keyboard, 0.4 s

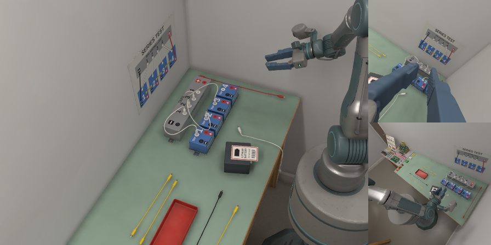R 268 1014 1211, -87 42 27, 20 -19 96, 26. Camera 1447, -5 75 66, 100 7 0

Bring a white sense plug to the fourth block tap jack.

> a30 f99 s3 i16 q20 l18
